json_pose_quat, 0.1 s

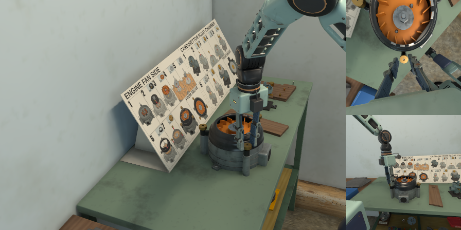R 407 -46 132, 0 0 -100, -64 -77 0, 34. Base. Camera 139 925 807, 41 -76 -50, -90 -44 -6
{"arm": {"position": [0.407, -0.046, 0.132], "rotation": [0.002, 0.941, -0.338, -0.001], "gripper": 0.034}, "base": [0.000, 0.000, 0.000]}

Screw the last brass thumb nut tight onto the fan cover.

{"arm": {"position": [0.407, -0.047, 0.134], "rotation": [0.002, 0.981, -0.193, -0.001], "gripper": 0.041}}
